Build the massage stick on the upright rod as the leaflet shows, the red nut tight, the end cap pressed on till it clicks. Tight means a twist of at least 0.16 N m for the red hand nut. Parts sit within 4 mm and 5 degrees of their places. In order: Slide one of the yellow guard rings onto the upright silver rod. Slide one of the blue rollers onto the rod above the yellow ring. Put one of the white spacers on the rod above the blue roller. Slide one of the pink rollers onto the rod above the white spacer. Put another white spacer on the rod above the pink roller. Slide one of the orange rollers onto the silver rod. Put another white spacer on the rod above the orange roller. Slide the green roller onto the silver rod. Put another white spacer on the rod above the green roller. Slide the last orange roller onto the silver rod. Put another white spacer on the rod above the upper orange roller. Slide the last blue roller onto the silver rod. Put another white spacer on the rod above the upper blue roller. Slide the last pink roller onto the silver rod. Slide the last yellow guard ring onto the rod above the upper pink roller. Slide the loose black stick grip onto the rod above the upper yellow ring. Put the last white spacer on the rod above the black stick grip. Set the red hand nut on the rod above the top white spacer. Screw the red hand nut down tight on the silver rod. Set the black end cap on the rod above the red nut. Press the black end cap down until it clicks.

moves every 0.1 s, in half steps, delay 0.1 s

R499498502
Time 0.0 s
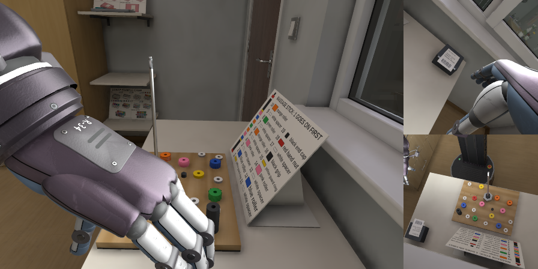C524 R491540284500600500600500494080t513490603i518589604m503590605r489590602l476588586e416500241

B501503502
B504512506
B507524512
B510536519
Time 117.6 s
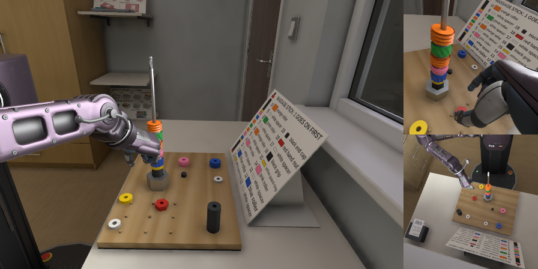C524 R467574372480592533585500552023t512514604i513564605m506537562r492534555l482533550e426524288

R453584442502494501500
R454582448499494502500
R458578456
R467566467498496499500
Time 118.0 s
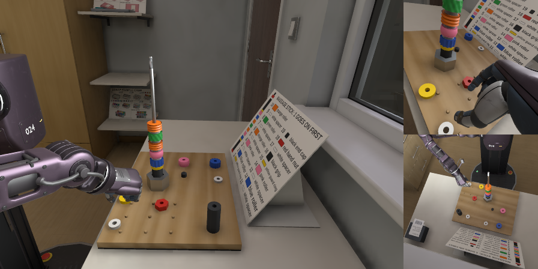C524 R458590360478592533583500556024t513514605i513564605m506537562r492534555l482533550e412535280

R477552481
R486532492
hold
R499504502
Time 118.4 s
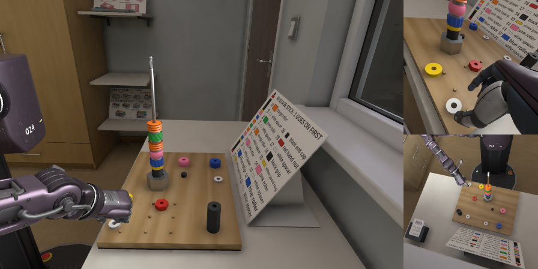C524 R454600356478592532582500557024t513514605i513564605m506537562r492534555l482533550e406539279

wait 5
R500500503
hold
R500500503
hold
hold
R496518509t500504500i500497500l501500499
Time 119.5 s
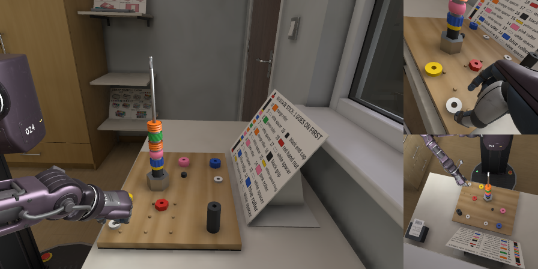C524 R454600356478592532582500557024t513514605i513564605m506537562r492534555l482533550e406539279

R492534514501502498500t500507499i500494499m500500498r500500498l501500498
R490542517502502497500t500503500i500497500m499500500r500499500l500500499
R491534516503502495500t500505499i500495499m500500499r500500499l500501499
R493522510t500503500i500497500m500500502r500500501l500500501
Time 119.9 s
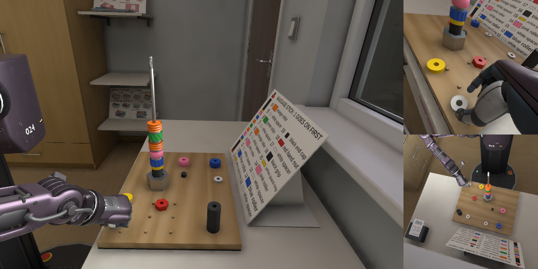C524 R453605358479592533583499556017t513519604i513560605m505537561r492534554l482533549e409539280

R497512505i499496500m500500501r500500501
Rt500502501
R500502503500500500500t500503500i500497500
Rt499500500i500499500
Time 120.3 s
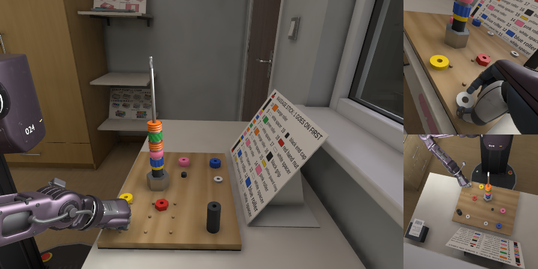C524 R452608359481592534583497556014t513521604i512558605m505536562r492534555l482533550e411539280

Rt500505499i501495499m500500499r500500499l500500499
Rm500500497r500500497l501500498
R500494503t500506499i501494499
R500476503m500500497l501500498
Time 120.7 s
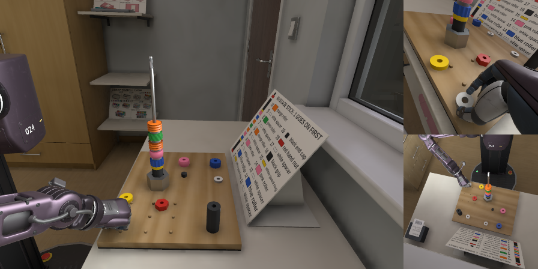C524 R452608359481592534583497556013t513521604i513556605m505537560r492534554l482533549e411539280

R507450507t500505499i500496499m500500497r500500498l500500498
R515422513502500501500t500504499
R525404520r500501498l500501499
R530392526
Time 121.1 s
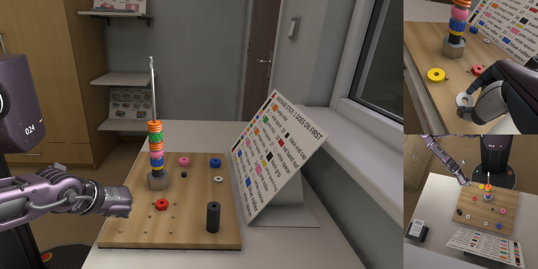C524 R454597361480592535583497556012t513522604i513556605m505537557r492533551l482533547e409538279

R530390531500502503500
R530390534
R526390536499502502500
R524390539497502500500
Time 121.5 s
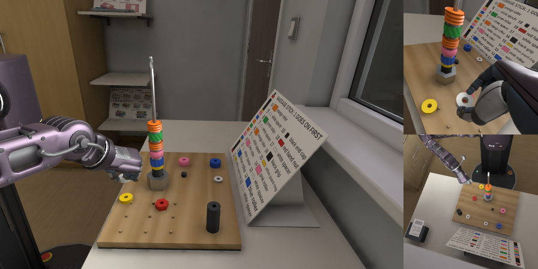C524 R460575366479591535584498555012t513521604i513556605m505537557r492534551l482534546e413534281

R520390541497504500500
R517390542
R516390540499504502500
R515390538
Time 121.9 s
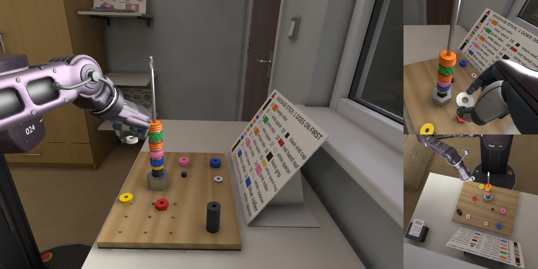C524 R464554374480592534585499553012t513521604i513556605m505537557r492534551l482534546e423524286

R515390538499504502500
R514392539
R516392543500502500500
R520394548500502500500e526432553
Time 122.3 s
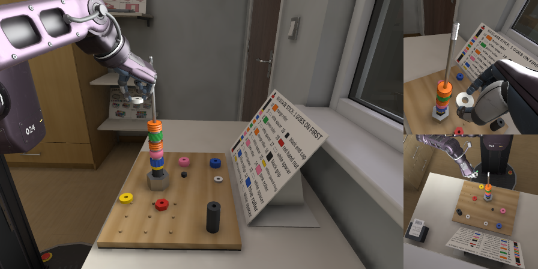C524 R467532381480592533586501551012t513521604i513556605m505537557r492534551l482534546e430513293

R525402552e524432559
R528416557500502500500e525440562
R528436554501502498500
R523460543
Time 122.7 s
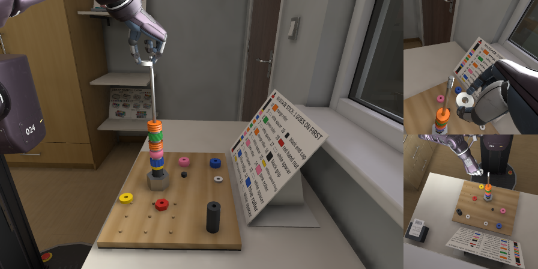C524 R472514391479592533586501550012t513521604i513556605m505537557r492534551l482534546e436500305

R515480528
R507492515
R501498506
hold
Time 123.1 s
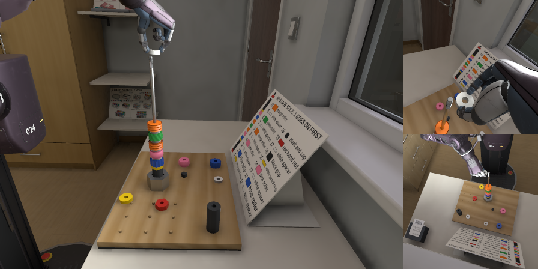C524 R475510396480592534587500550012t513521604i513556605m505537557r492534551l482534546e439496311

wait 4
R497500500
hold
hold
hold
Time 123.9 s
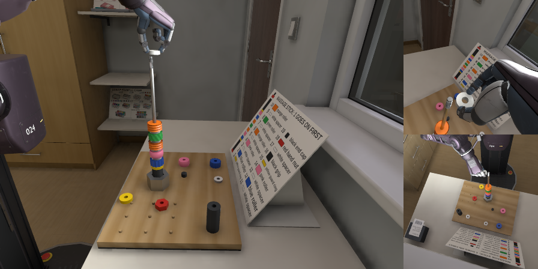C524 R475511395480592534587500550012t513521604i513556605m505537557r492534551l482534546e439496311

R490500517
R482500529
R481506531
R485510521
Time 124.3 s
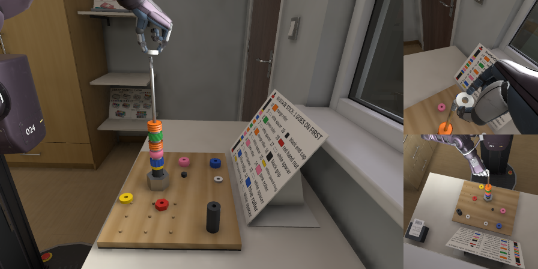C524 R473511399480592534587500550012t513521604i513556605m505537557r492534551l482534546e439495312

R492516511
R497522505
R499542502
R499564502e503520485
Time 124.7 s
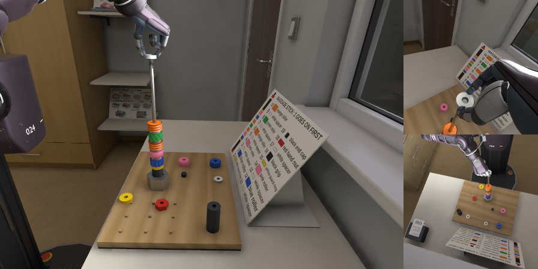C524 R472514400480592534587500550012t513521604i513556605m505537557r492534551l482534546e440495313

R499586502e505526482
R499600502e508532481
R499608502
R499608502
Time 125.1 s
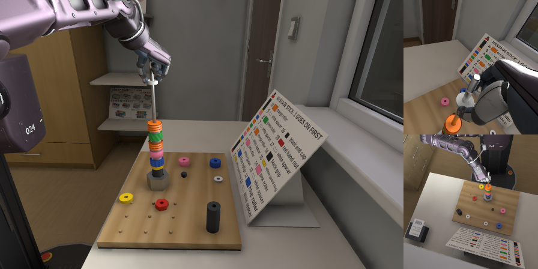C524 R472532400480592534587500550012t513521604i513556605m505537557r492534551l482534546e441500310

R498600503
R496588502
R497566500
R497546500t501503500i500498500
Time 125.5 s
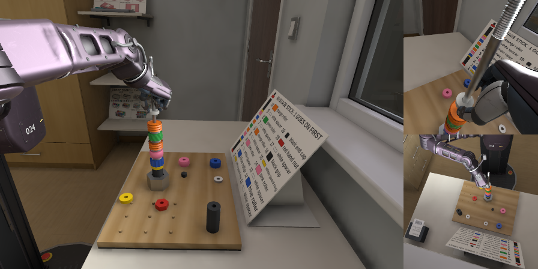C524 R472551401480592534587500550012t513521604i513556605m505537557r492534551l482534546e444508308

R499526502t500501500i500499500
R499512502t500499500i500501500e499498502
Rt500497500i500503500e497494500
Rt500495500i500505500
